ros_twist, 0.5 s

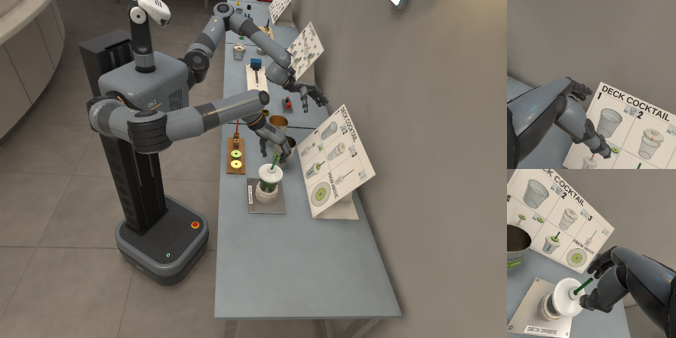R 539 87 228, 14 -4 -99, 94 33 12, 46, tips 17 16 124, 26 78 124, 6 78 125, -15 78 121. L 550 448 253, 77 -28 -57, -35 -94 -1, 96, tips 17 13 122, 29 -106 123, 6 -107 125, -18 -107 121. Base. Camera 806 -684 960, -28 65 -71, 86 50 12

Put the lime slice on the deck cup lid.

right_twist: {linear: {x: 0.001, y: 0.000, z: 0.048}, angular: {x: 0.00, y: 0.00, z: 0.00}}
right_gripper: {position: 0.048}
right_thumb: {thumb_x: 0.000, thumb_y: 0.000, thumb_z: 0.000}
right_index: {index_x: 0.000, index_y: 0.000, index_z: 0.000}
right_middle: {middle_x: 0.000, middle_y: 0.000, middle_z: 0.000}
right_ring: {ring_x: 0.000, ring_y: 0.000, ring_z: 0.000}
left_twist: {linear: {x: 0.000, y: 0.000, z: 0.000}, angular: {x: 0.00, y: 0.00, z: 0.00}}
left_gripper: {position: 0.096}
left_thumb: {thumb_x: 0.000, thumb_y: 0.000, thumb_z: 0.000}
left_index: {index_x: 0.000, index_y: 0.000, index_z: 0.000}
left_middle: {middle_x: 0.000, middle_y: 0.000, middle_z: 0.000}
left_ring: {ring_x: 0.000, ring_y: 0.000, ring_z: 0.000}
cmd_vel: {linear: {x: 0.000, y: 0.000}, angular: {z: 0.000}}
